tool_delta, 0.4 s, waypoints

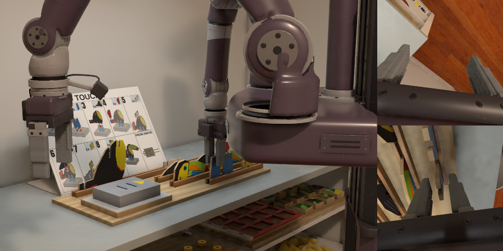R 78 407 1561, 0 100 0, 73 0 -69, 30. L -242 249 937, 0 100 0, -15 0 -99, 94. Base. Camera 1267, 0 19 98, 100 0 0

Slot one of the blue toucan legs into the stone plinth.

R500500500500500500470 L500501500500500500500 B501500500
